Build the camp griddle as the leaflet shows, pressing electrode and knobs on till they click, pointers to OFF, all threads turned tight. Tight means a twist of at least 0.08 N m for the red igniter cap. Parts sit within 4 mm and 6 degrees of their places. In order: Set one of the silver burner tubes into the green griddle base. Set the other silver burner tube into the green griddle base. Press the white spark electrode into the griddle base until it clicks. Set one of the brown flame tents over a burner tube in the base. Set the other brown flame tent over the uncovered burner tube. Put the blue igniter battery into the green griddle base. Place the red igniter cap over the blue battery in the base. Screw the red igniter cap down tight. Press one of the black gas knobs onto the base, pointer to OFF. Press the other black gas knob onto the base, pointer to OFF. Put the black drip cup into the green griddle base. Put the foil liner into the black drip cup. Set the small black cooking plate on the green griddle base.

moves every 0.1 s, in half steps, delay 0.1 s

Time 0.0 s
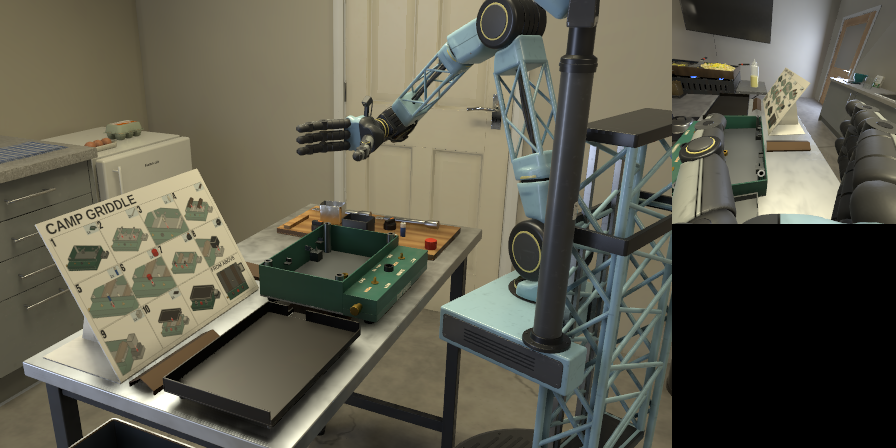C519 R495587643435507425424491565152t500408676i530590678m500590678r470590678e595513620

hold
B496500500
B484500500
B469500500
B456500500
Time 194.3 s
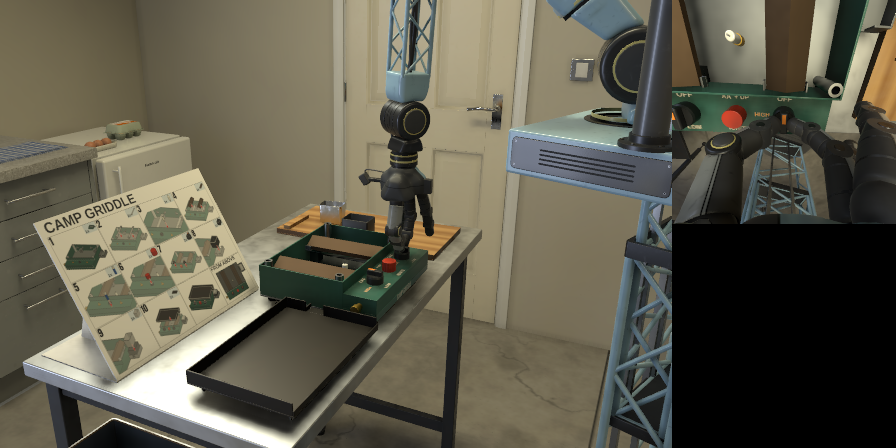C519 R534630589501600502546498589006t500484675i530600675m500514678r470600675e550446585

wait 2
R502502499t500511496m500483493r500501499
R502508499t500513495m500480491r500500499
R500514500
R500516500r500497501
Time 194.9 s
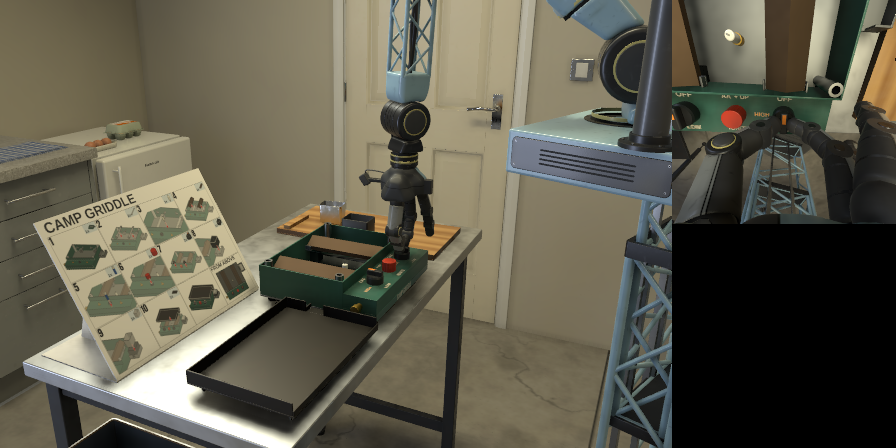C519 R535630589500600502546498589006t500484675i530600675m500513677r470599674e550446585

R500518500t500513495r500495502
R501518497
hold
R500520500
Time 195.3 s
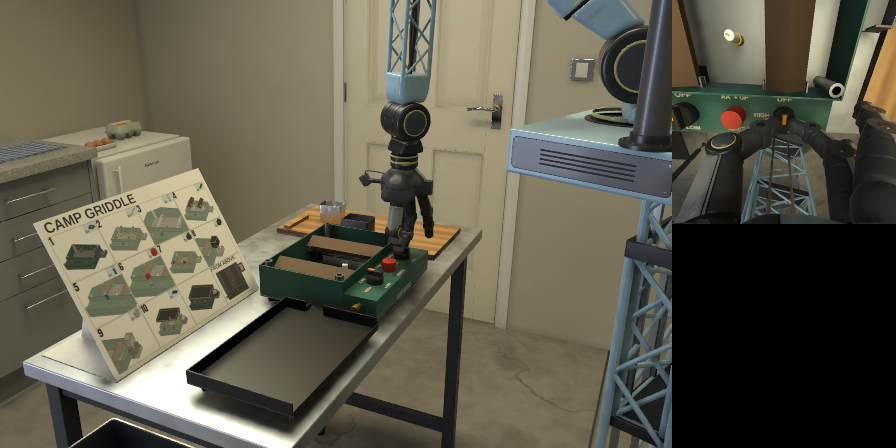C519 R534630589500600502546498589006t500485675i530600675m500514677r470595676e549446585

hold
R502522499
hold
hold
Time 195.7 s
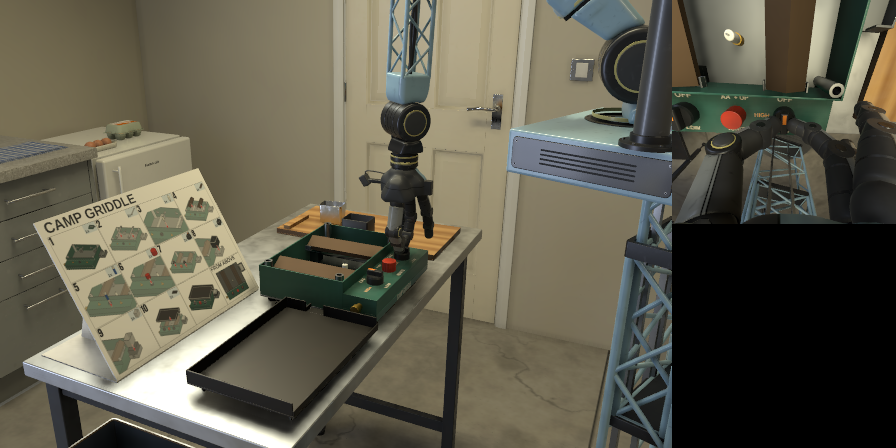C519 R534630589500600502546498589006t500485675i530600675m500514677r470595676e549446585

R500508500
R500496500
R502488499
R502484499
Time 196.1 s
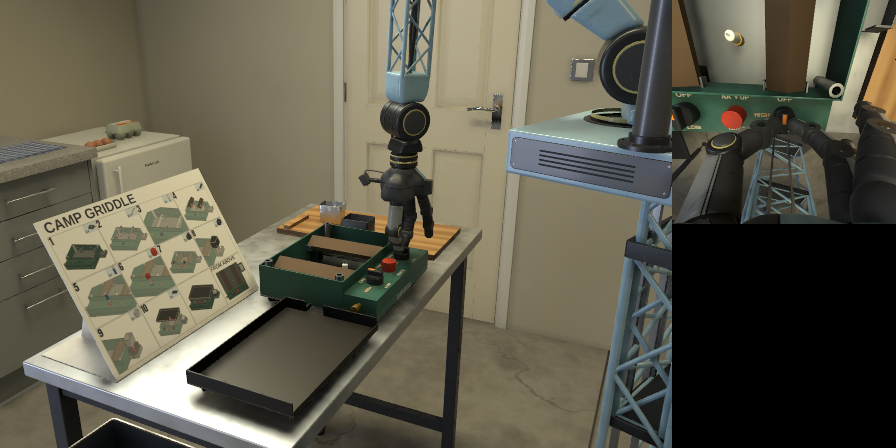C519 R534630589501600502546498589006t500485675i530600675m500514678r470595676e550446585

R500486500
Rt500506498i500500499m500488495r500501500
Rt500505498i500501499m500490496r500503499
Rt500497502i500525482m500504502r500530481
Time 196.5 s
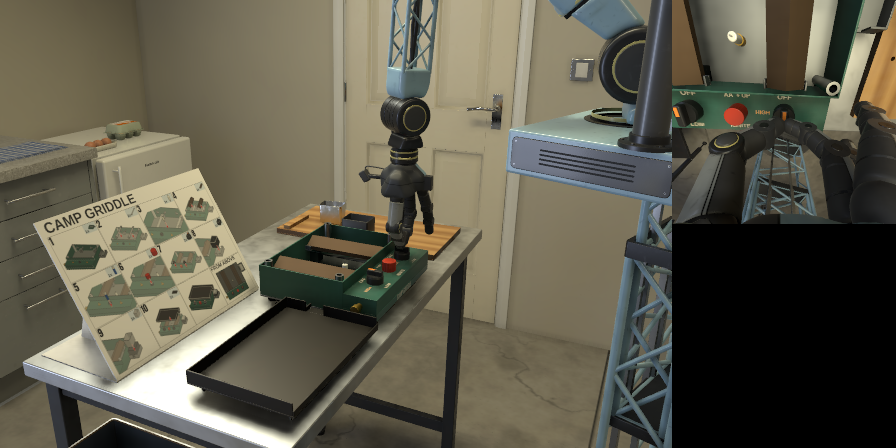C519 R534628589501600502546498589000t500490674i530599675m500508676r470595676e552444586

Rt500501502m500500502
Ri500521485
R500500500t500503501m500499502
Rt500503499i500502498m500498500r500502498
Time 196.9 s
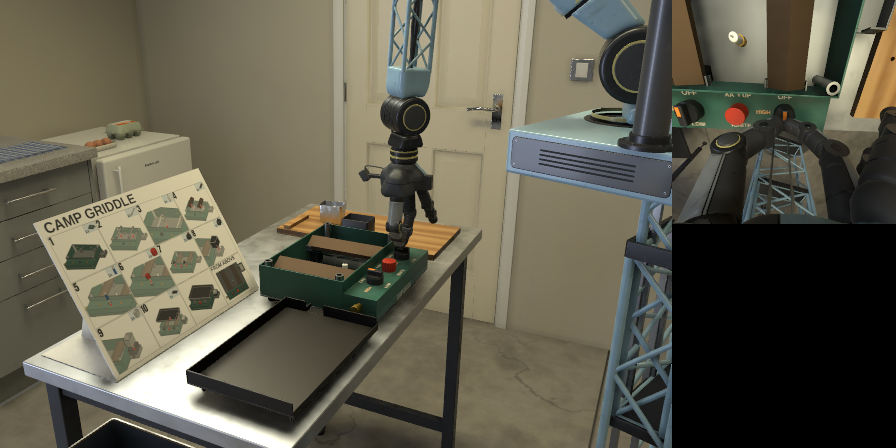C519 R534627589501600502546498589000t500488676i530624658m500509677r470623658e552444586

Rt500508496i500496504m500490495r500498502
Rt500514493i500493506m500482491r500493506
Rt500514493i500493506m500480490r500493506
Rt500513494i500493506m500481491r500493506
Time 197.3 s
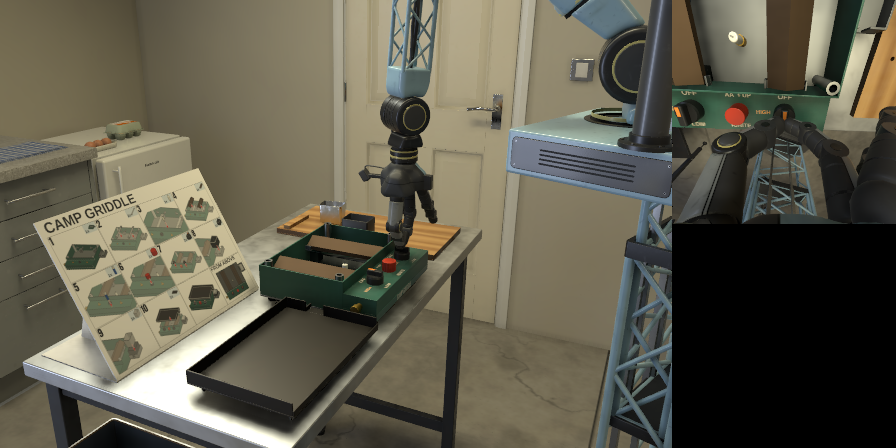C519 R534627589501600502546498589000t500490675i530620661m500508677r470621661e552444586

Rt500508495i500497502m500486493r500497502
R500500500t500498498i500503498m500498497r500503498
Rt500489500i500505496m500510501r500505496
R500498500t500487501i500511491m500513502r500511491
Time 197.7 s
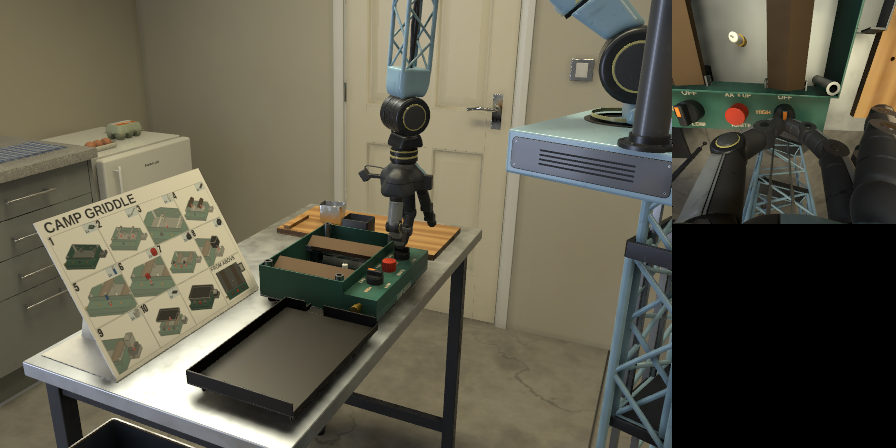C519 R534627589501600502546498589000t500489675i530615665m500508676r470615665e552444586

Ri500508493
Rt500494501m500506501r500505496
R501494502t500498500
R501488502m500499500
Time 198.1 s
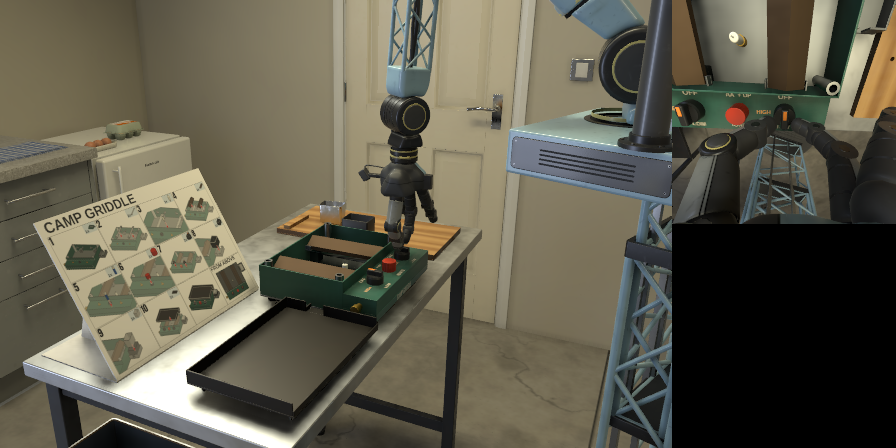C519 R534627589501600502546498589019t500478676i530623659m500520678r470624658e552444586

R500478500t500501500m500499500r500501499
R502470499
R500468500
R501472502
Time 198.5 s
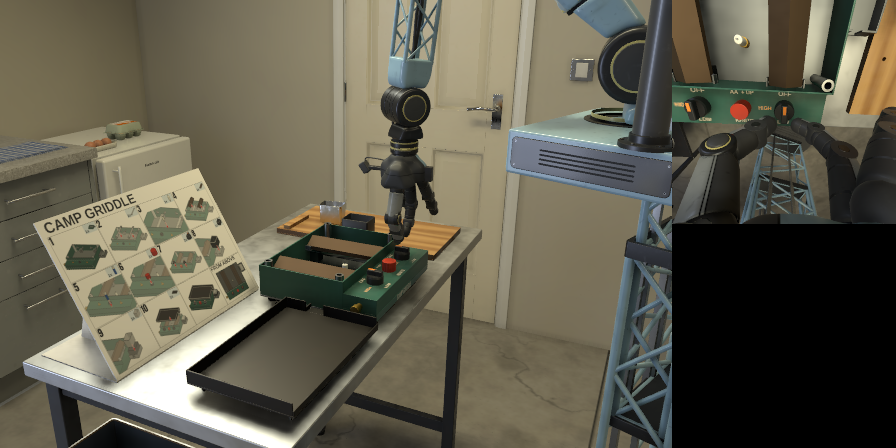C519 R534622589500600502546498589018t500478676i530623659m500519678r470625657e557440587

R500484500t500501500m500499500
R500494500
hold
hold
R499494503501498502500
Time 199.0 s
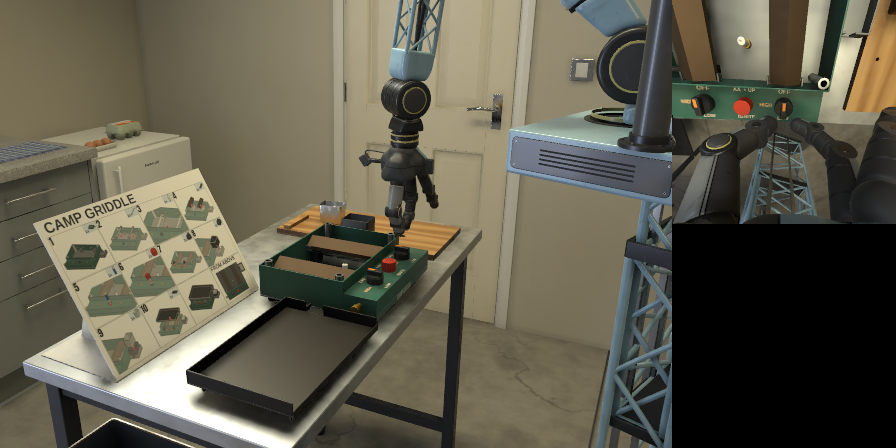C519 R534619589501600502546498589016t500479676i530623659m500519678r470625657e561437589

R497488507502496503500
R493482520505486509500
R489480539507474512500t500498500m500502500
R481482562510456517500t500495500m500505500
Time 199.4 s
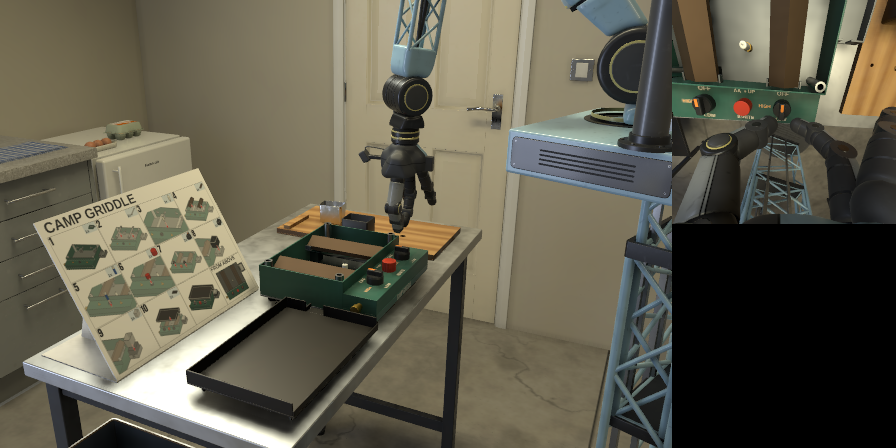C519 R534616591497600503542498591016t500479676i530623659m500519678r470625657e562435587

R475490583514442520500t500491500m500509500
R468498598516434516500t500489500m500511500
R461502607519430512500t500488500m500512500
R463508613517428506500t500488500m500512500e473528516
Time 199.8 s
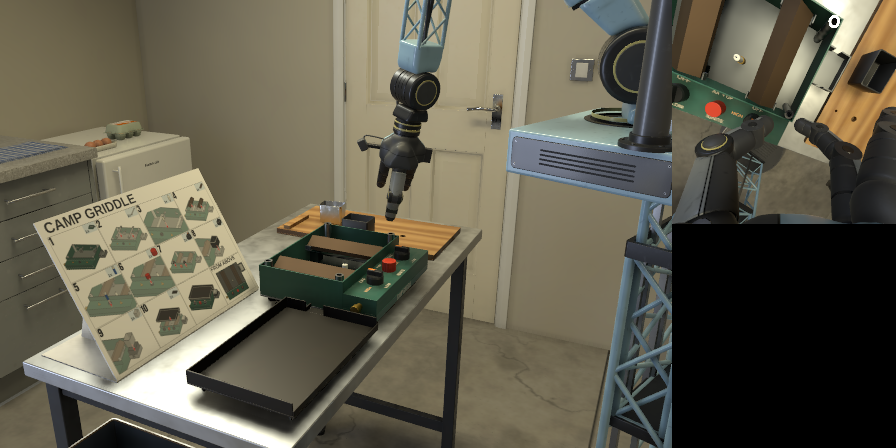C519 R528614607483598509504492600031t500472676i530623659m500526678r470625657e562434583

R462508609517430501500t500488500m500512500e485528549
R471508585512446497500t500487500m500512500e502520566
R480506561507464496500t500487500m500512500e503516547
R484506544504472495500t500487500m500512500e487518513
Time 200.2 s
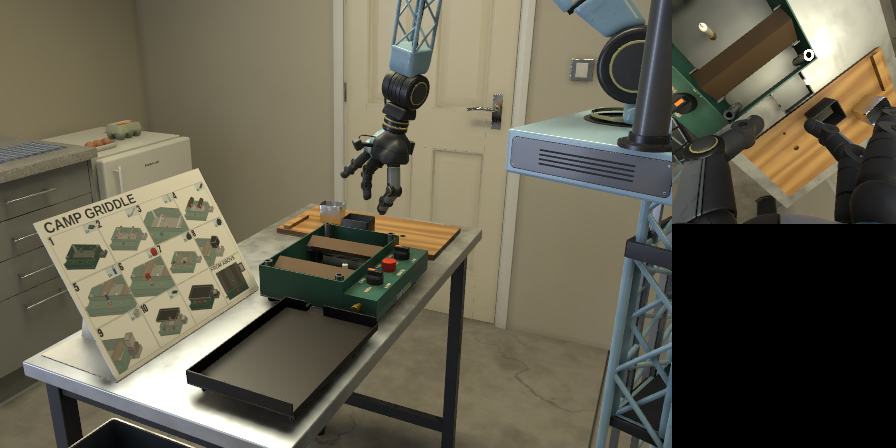C519 R521616629477597509456482588058t500459676i530623659m500540678r470625657e560439593

R481504539502474496500t500487500m500512500e471522487
R482506541502474496500t500490500m500509500e469524483
R482510552503468493500t500493500e457534483
R476514568501458490500e439554480
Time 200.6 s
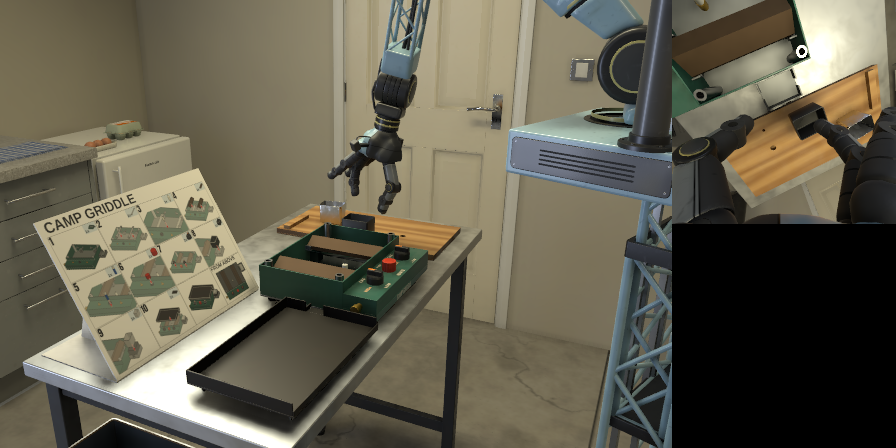C519 R518617638479598506439482577086t500445676i530623659m500554678r470625657e555444593

R471520576499452487500e437568491
R474526569496454486500
R483524557496464486500
R491518536497478490500
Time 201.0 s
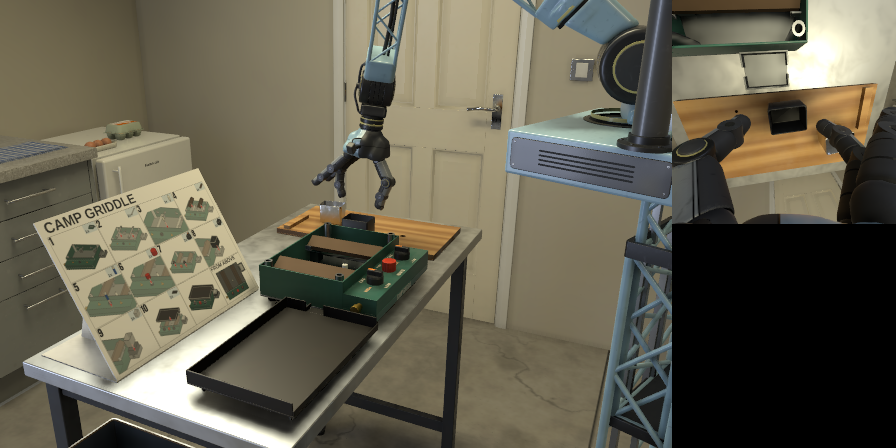C519 R513622653487599499415490552091t500442676i530623659m500556678r470625657e543457592

R493512516499490494500
R497506507
R500502500500500500500
hold
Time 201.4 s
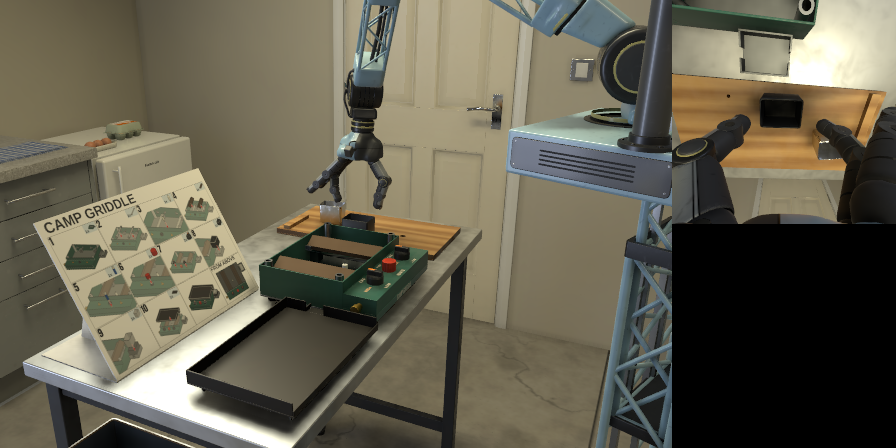C519 R512625658493600496410496543091t500442676i530623659m500556678r470625657e538464593

hold
R503508501
R504518502
R504534502501500502500
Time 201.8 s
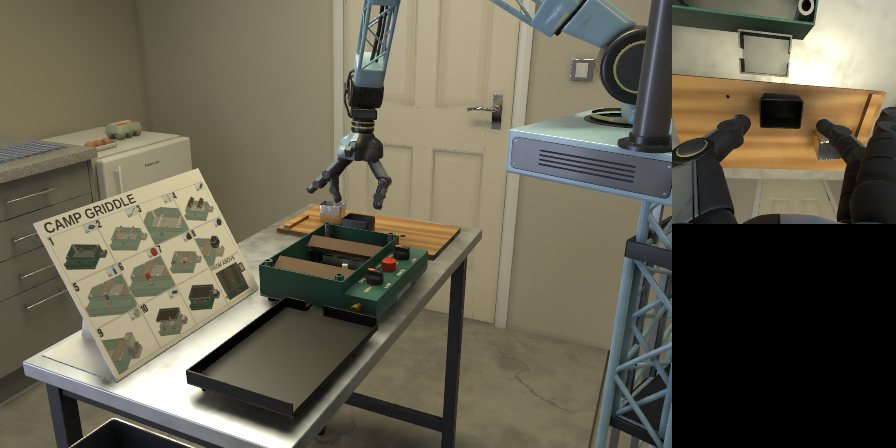C519 R512625658493600496410495543091t500442676i530623659m500556678r470625657e538464594

R504546502
R503550501
R500542500e494526525
R500528500
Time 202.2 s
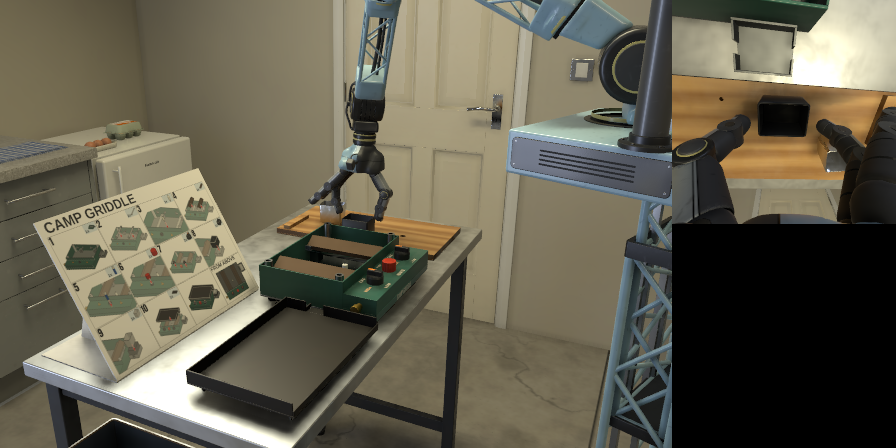C519 R512634658492600496410495543091t500442676i530623659m500556678r470625657e536470598

R502516499
hold
hold
R501500502
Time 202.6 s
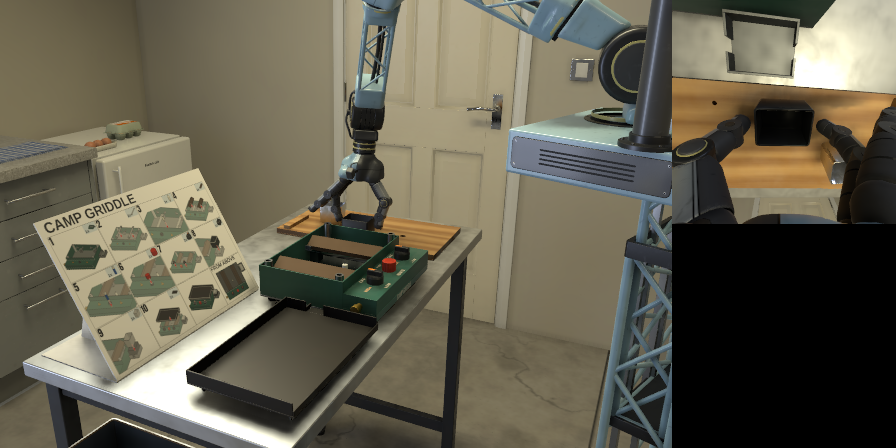C519 R512638658492600496410494543091t500442676i530623659m500556678r470625657e536472600

hold
hold
R503500501500502500500
R504500502t500502500m500499500
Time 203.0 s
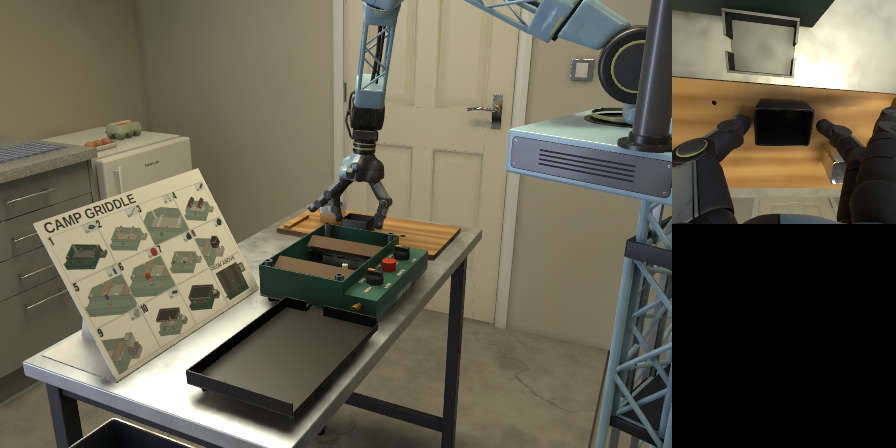C519 R512638658492600496410494543091t500442676i530623659m500556678r470625657e536472600

Rt500505500m500495500
Rt500509500m500492500
Rt500511500m500489500
R500500500t500506500m500495500
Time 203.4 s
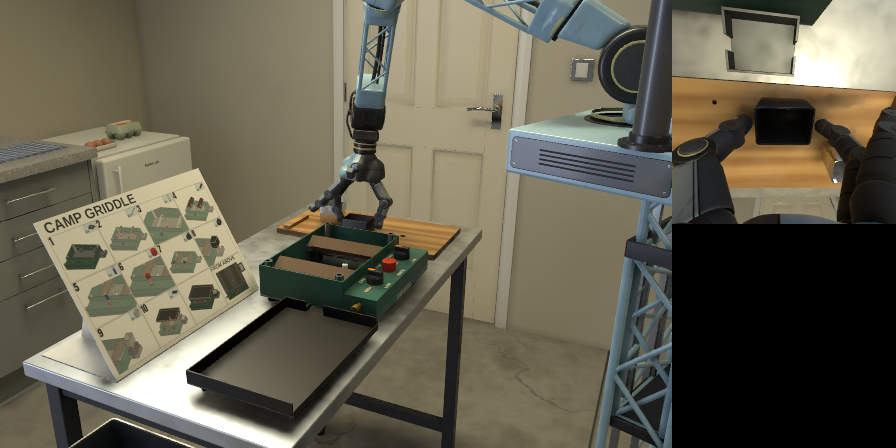C519 R513638658492600496410494544084t500445676i530623659m500552678r470625657e536472601

Ri500501499m500495500r500498502
Rt500505499i500497502m500491498r500494505
Rt500507499i500493506m500488498r500493506
Ri500491507r500493506
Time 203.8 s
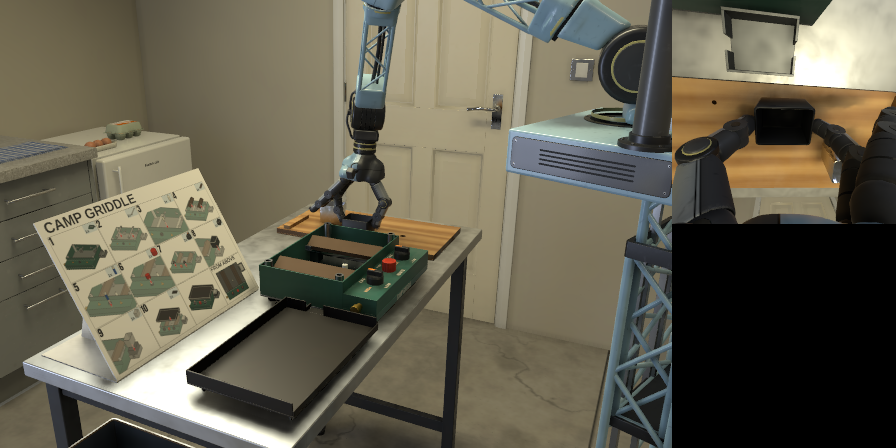C519 R513638658492600496410494544073t500450676i530621660m500547678r470623658e536472601

R500492500t500509499i500493505m500488499r500492506
R501484497i500494504r500492506
R499468491i500494504r500492506
R497454479500502500500i500493504r500492505
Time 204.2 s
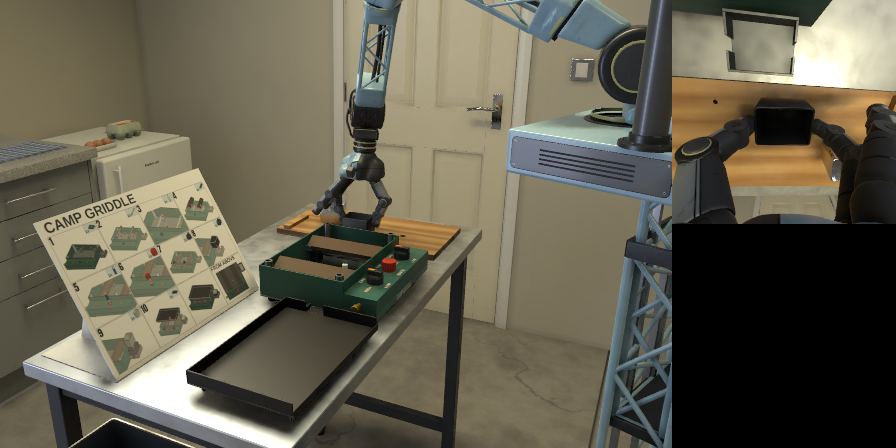C519 R513637658492600496410494544071t500451676i530611668m500546678r470613666e536471600

R492446456
R492448432499502498500i500495503r500497502
R489460416499502498500i500495503r500495503e510454436
R490476413500502500500
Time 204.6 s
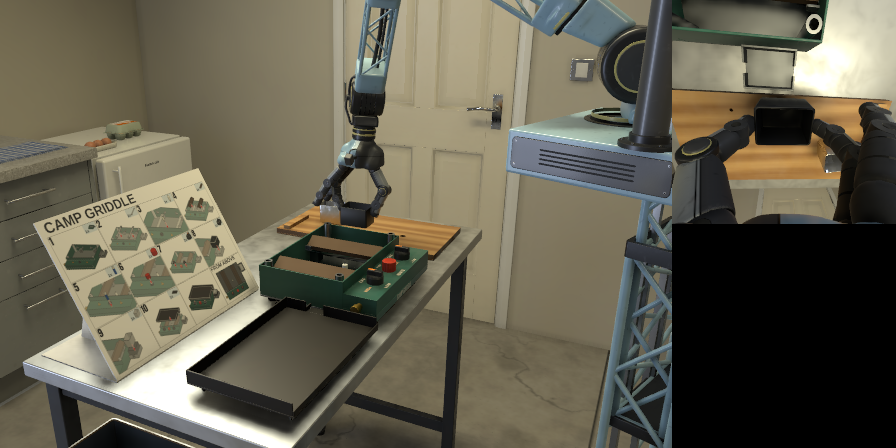C519 R512627650492600496411494545071t500451676i530604672m500546678r470606671e538462590

R490498429500502500500r500497501
R494512450r500499501
R496518474r500498501
R499514491
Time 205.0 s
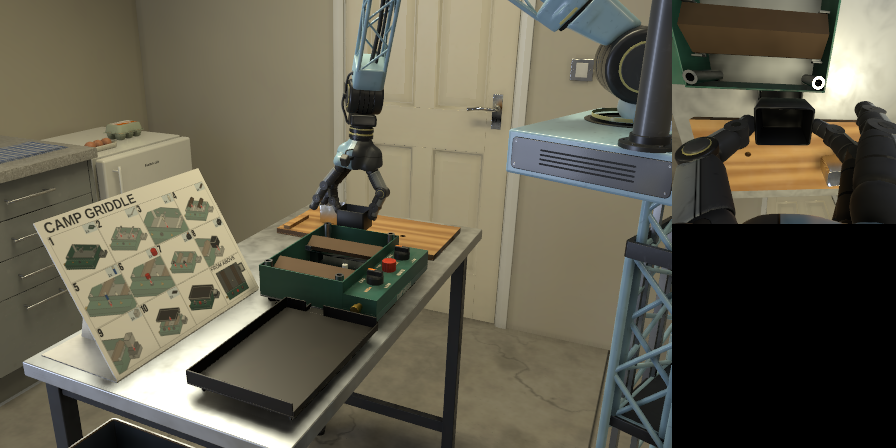C519 R509625634492600497411494546071t500451676i530600674m500546678r470602673e538458580

R501508497r500501499
Rr500500499
Rr500499500
hold
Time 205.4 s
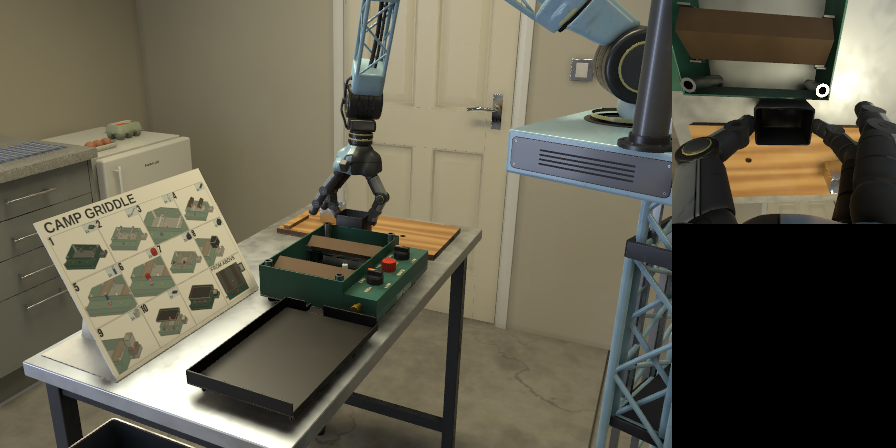C519 R509627633492600497411495546071t500451676i530600674m500546678r470601674e537459580

R501500502498500501500r500495502
R504502502493500509500e514494536
R508506505490500518500e525490562
R510508508491502520500e527490568
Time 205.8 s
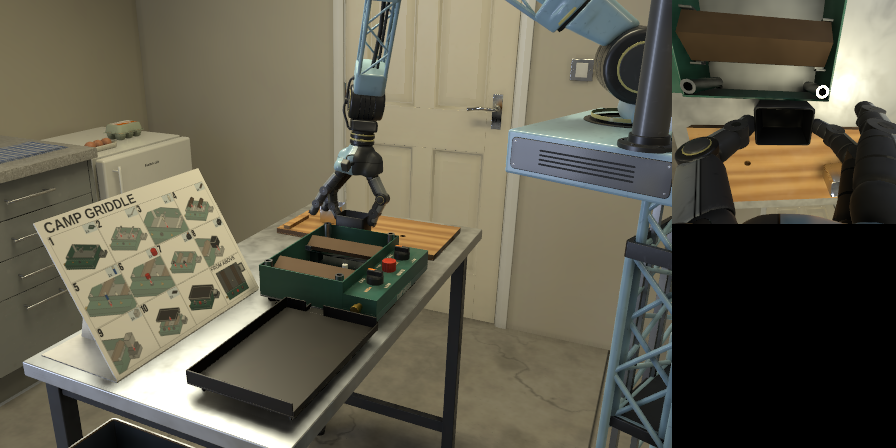C519 R509628633488599494412492546071t500451676i530600674m500546678r470596675e539459583

R506510506495500515500e524494560
R503510501497500511500
R500508500
R503506501
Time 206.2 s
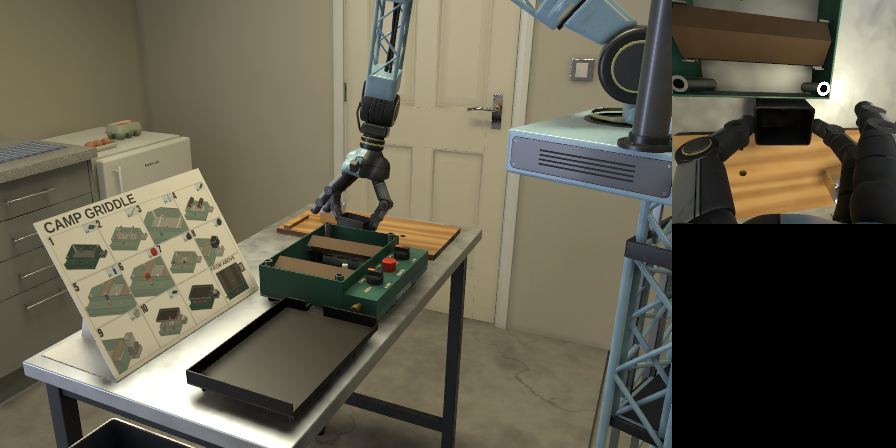C519 R510630634478597491413485547071t500451676i530600674m500546678r470596676e544457596

R505506501
R507504500502500496500
R503504501504500491500e486506476
R493506497506500487500e476512461
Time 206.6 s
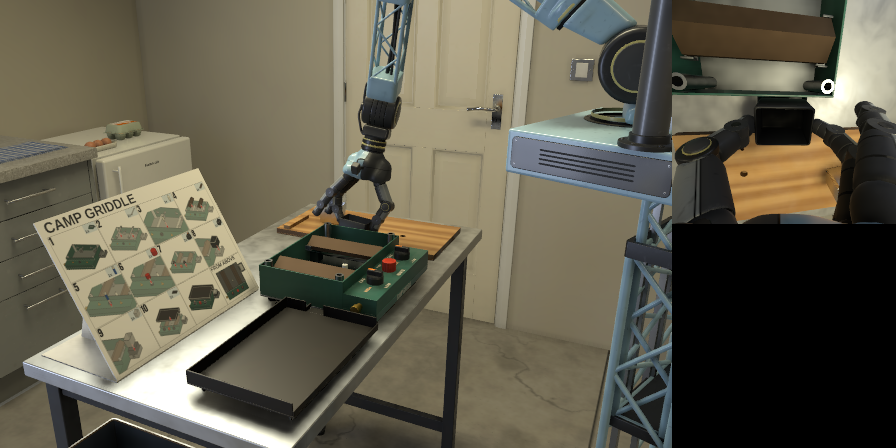C519 R511631634480598491413486547071t500451676i530600674m500546678r470596676e543458597

R491510496507500484500e469518451
R493510497505500485500e471520455
R495510499504500491500
R496510500503500493500
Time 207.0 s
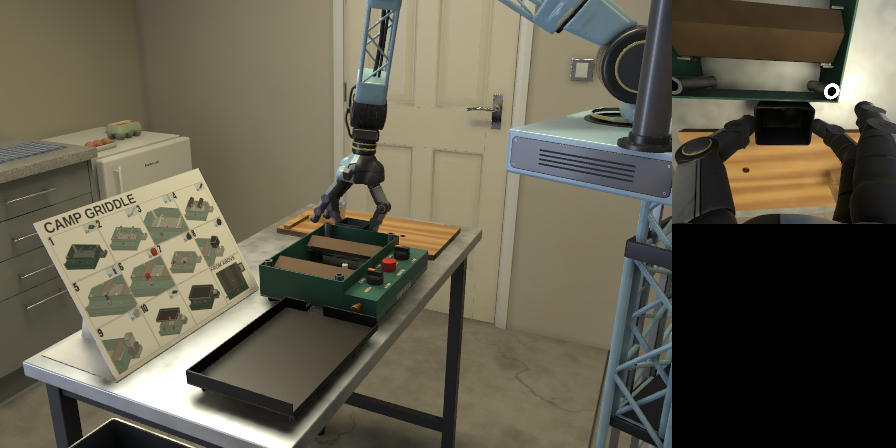C519 R510633633490599495412493546071t500451676i530600674m500546678r470596676e538462588

R499510498
R499510498501500497500
R500510500502500499500
R500510500
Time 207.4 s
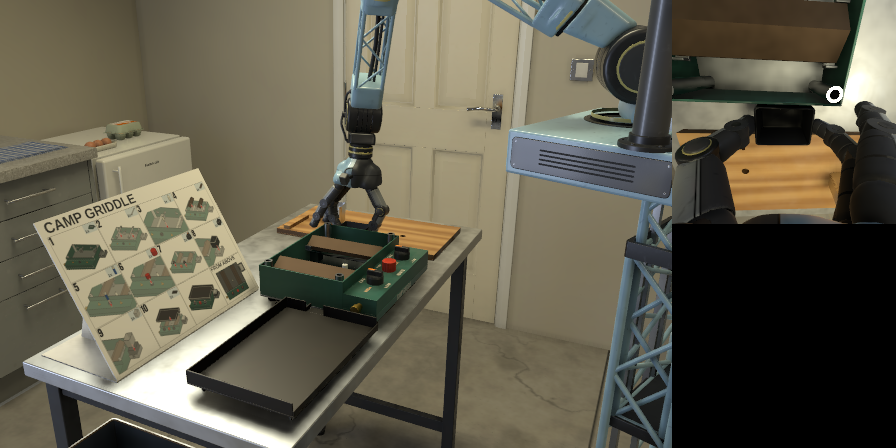C519 R509636633493600496412495546071t500451676i530600674m500546678r470596676e535465585

R500508500
hold
hold
hold
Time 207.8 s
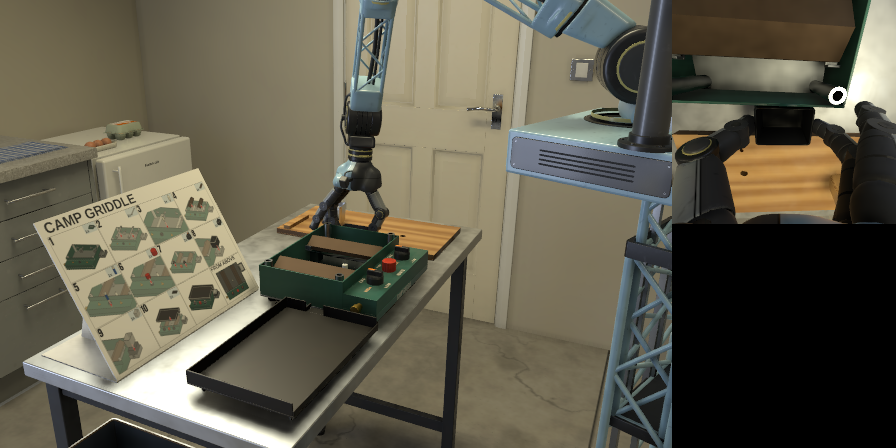C519 R509637633492600496411495546071t500451676i530600674m500546678r470596676e534466585

Rt500506500m500490499r500499501
Rt500502500m500496500r500499500
R500498500t500499500m500501500r500500499
Rr500501500
R500498500t500499500m500501500r500501500
R500496500t500499500
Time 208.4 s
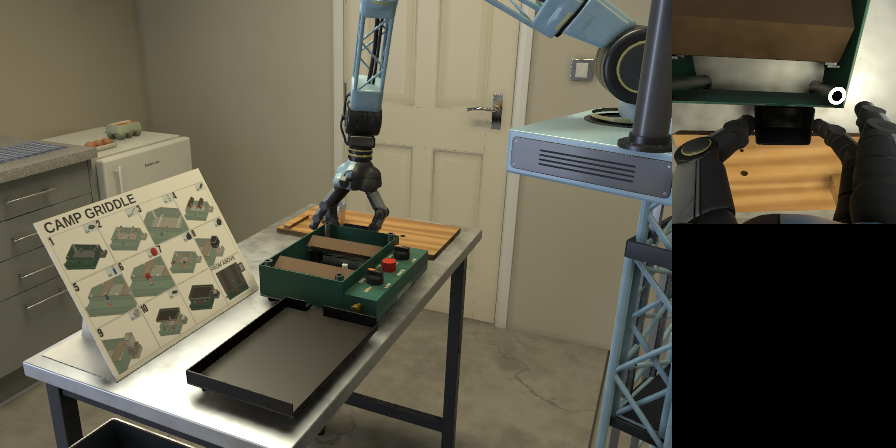C519 R509637633492600496411495546074t500450676i530600674m500548678r470596675e534466585

R500492500t500497500m500502500
R500486500t500495500m500504500
R502476499t500496500
R502468499t500498500i500511493r500513493
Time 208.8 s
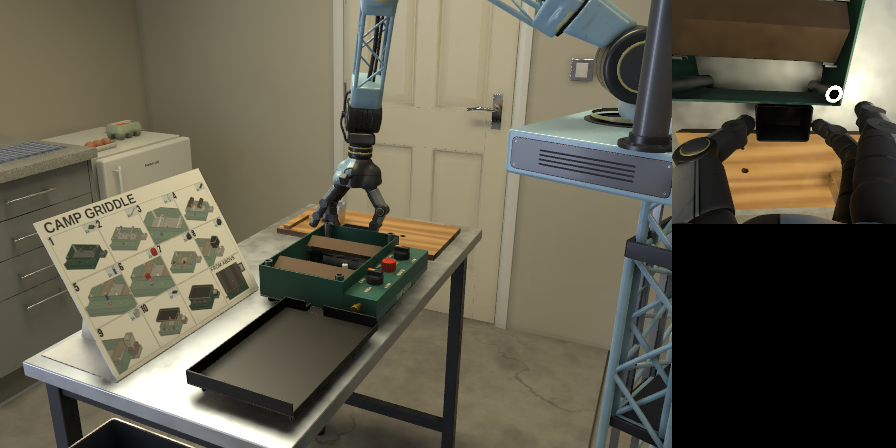C519 R509635633492600496412495546080t500447676i530600674m500550678r470596676e534465584

R500468500i500517488r500517491
R501474502i500519487r500520488
R500486500i500515489r500515489
Ri500509493r500511492
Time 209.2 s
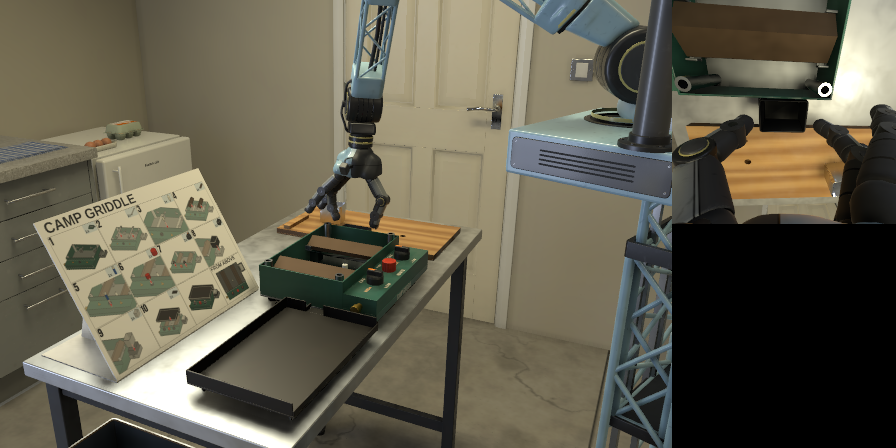C519 R509629633492600496412495546082t500446676i530617663m500551678r470614666e536461581

R500500500i500505496r500508493
Rr500506495e502498508
hold
hold
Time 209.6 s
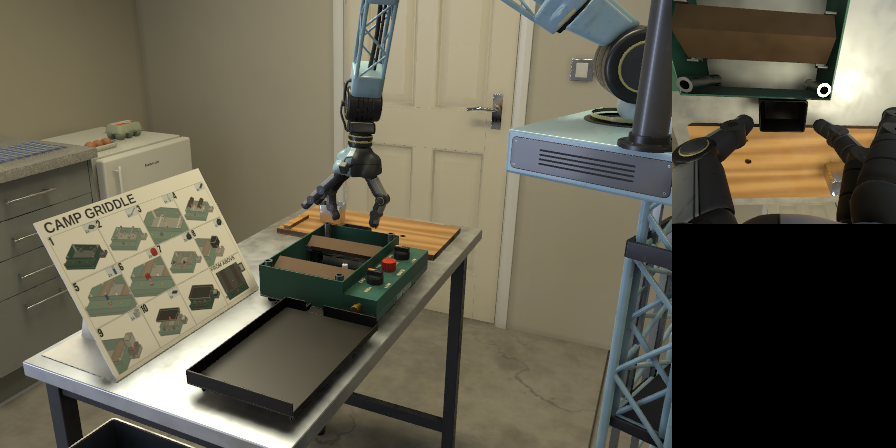C519 R509629633492600496412495546082t500446676i530624657m500551678r470624658e537460581

R501494502501500502500
R499484505502500503500
R496472524504498511500
R490466546510498520500t500502500m500498500
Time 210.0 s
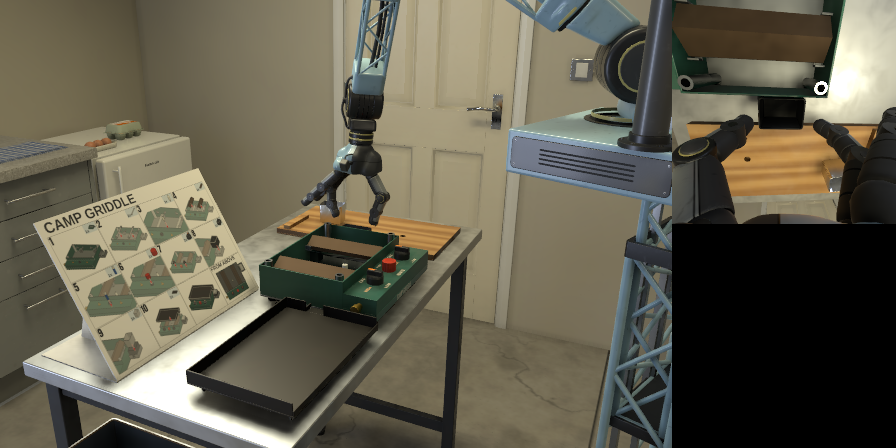C519 R509626634490600497411493546082t500446676i530624657m500551678r470625657e538458582

R482468576510496524500t500503500m500496500r500499501e539476558
R479474597505492525500t500501500m500499500r500499500e519500551
R468482610500490519500t500502500m500497500
R463486622494490510500t500501500m500500499r500501499
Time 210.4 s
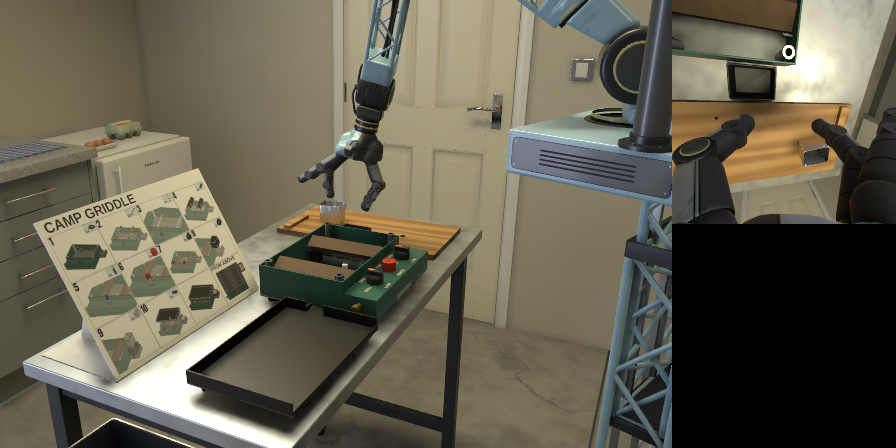C519 R505620651474597502412476541078t500448676i530624657m500549678r470623658e545454592

R467492620487490501500
R470500609481490492500m500501500
R472508594479490485500
R477514582477490481500
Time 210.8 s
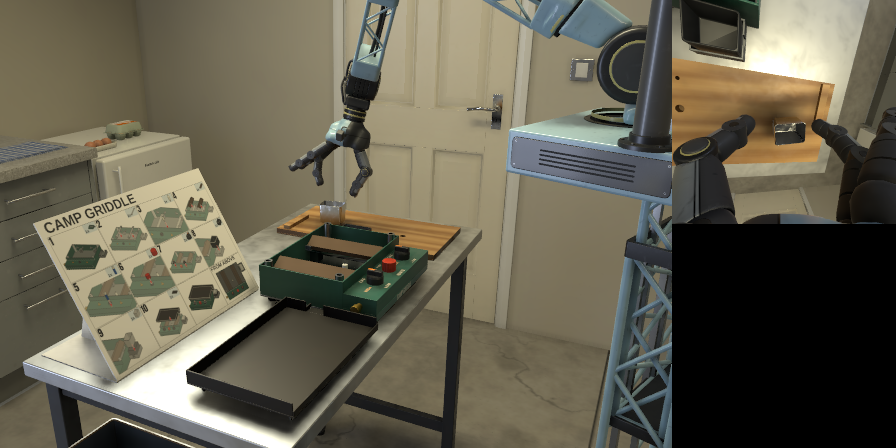C519 R498619675476597490409482536078t500448676i530624657m500549678r470625656e541467605

R484516559481494484500
R492514533488496488500
R497508511494498494500
hold
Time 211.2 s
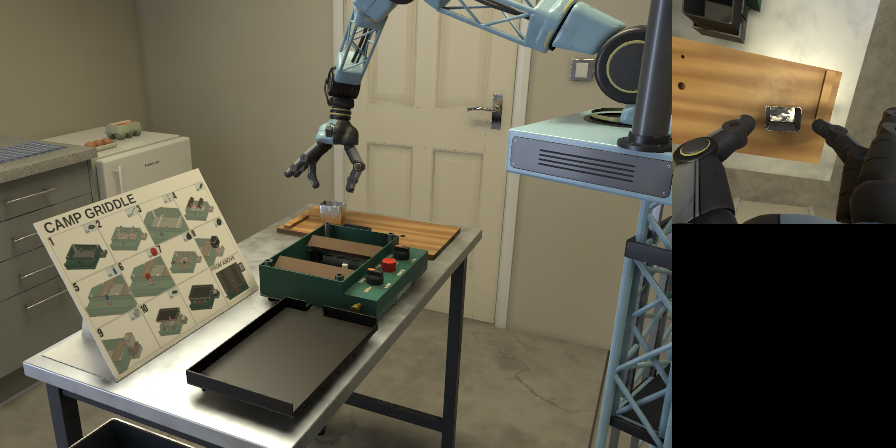C519 R495622686488597476406497533078t500448676i530624657m500550678r470625656e537485615

hold
R500500500
hold
R500506500
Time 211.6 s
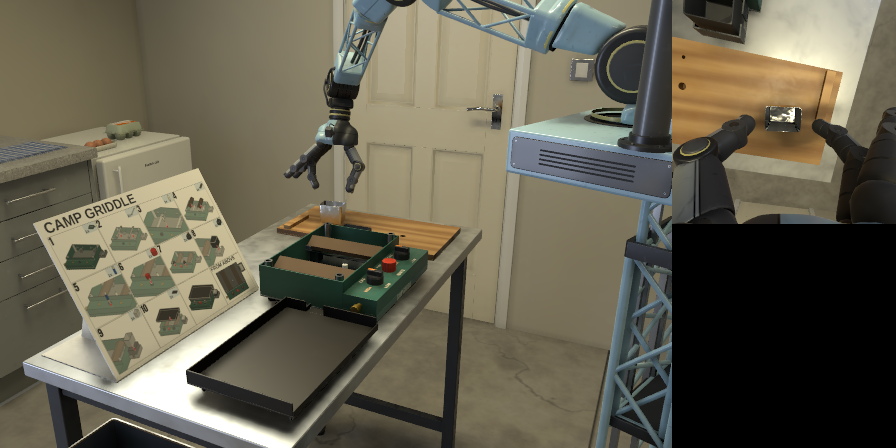C519 R495622686488596476406497533078t500448676i530624657m500550678r470625656e537487616

R501514502
R500528504503500501500
R501542506e498522513
R501546502
